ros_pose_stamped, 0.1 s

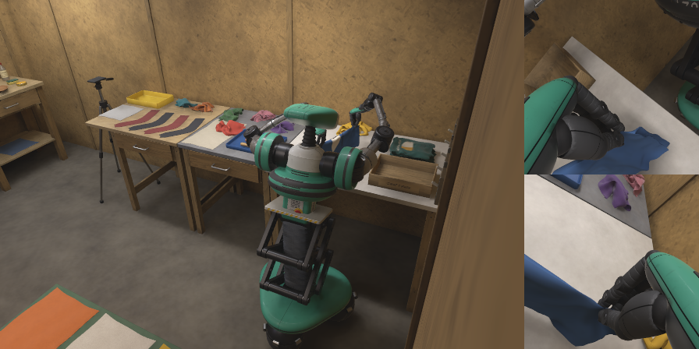R 689 -51 170, 1 3 -100, 32 95 3, 0, tips 15 38 125, 22 49 125, 3 48 125, -13 47 121, -28 49 109. L 362 59 171, -1 -1 -100, 32 95 -2, 0, tips 14 -41 125, 21 -53 126, 4 -51 126, -13 -47 121, -28 -49 110. Base. Camera -1394 -602 1164, 73 42 -53, 47 -88 -5
right_pose: {position: {x: 0.6888, y: -0.0512, z: 0.1701}, orientation: {x: 0.160, y: 0.987, z: 0.017, w: 0.002}}
right_gripper: {position: 0.0000}
right_thumb: {thumb_x: 0.0147, thumb_y: 0.0379, thumb_z: 0.1246}
right_index: {index_x: 0.0217, index_y: 0.0486, index_z: 0.1251}
right_middle: {middle_x: 0.0035, middle_y: 0.0481, middle_z: 0.1250}
right_ring: {ring_x: -0.0129, ring_y: 0.0466, ring_z: 0.1215}
right_little: {little_x: -0.0276, little_y: 0.0489, little_z: 0.1093}
left_pose: {position: {x: 0.3617, y: 0.0592, z: 0.1705}, orientation: {x: -0.162, y: -0.987, z: 0.008, w: 0.002}}
left_gripper: {position: 0.0000}
left_thumb: {thumb_x: 0.0142, thumb_y: -0.0405, thumb_z: 0.1253}
left_index: {index_x: 0.0209, index_y: -0.0526, index_z: 0.1263}
left_middle: {middle_x: 0.0038, middle_y: -0.0511, middle_z: 0.1256}
left_ring: {ring_x: -0.0128, ring_y: -0.0472, ring_z: 0.1214}
left_little: {little_x: -0.0276, little_y: -0.0486, little_z: 0.1096}
base: {forward: 0.0000, left: 0.0000, turn_left: 0.000}

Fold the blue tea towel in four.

right_pose: {position: {x: 0.6885, y: -0.0511, z: 0.1703}, orientation: {x: 0.161, y: 0.987, z: 0.017, w: 0.002}}
right_thumb: {thumb_x: 0.0189, thumb_y: 0.0708, thumb_z: 0.1085}
right_index: {index_x: 0.0186, index_y: 0.0305, index_z: 0.1162}
right_middle: {middle_x: 0.0047, middle_y: 0.0404, middle_z: 0.1207}
right_ring: {ring_x: -0.0129, ring_y: 0.0465, ring_z: 0.1214}
right_little: {little_x: -0.0270, little_y: 0.0493, little_z: 0.1093}
left_pose: {position: {x: 0.3617, y: 0.0592, z: 0.1706}, orientation: {x: -0.162, y: -0.987, z: 0.008, w: 0.002}}
left_thumb: {thumb_x: 0.0194, thumb_y: -0.0753, thumb_z: 0.1085}
left_index: {index_x: 0.0192, index_y: -0.0320, index_z: 0.1172}
left_middle: {middle_x: 0.0048, middle_y: -0.0411, middle_z: 0.1205}
left_ring: {ring_x: -0.0128, ring_y: -0.0471, ring_z: 0.1214}
left_little: {little_x: -0.0276, little_y: -0.0485, little_z: 0.1096}
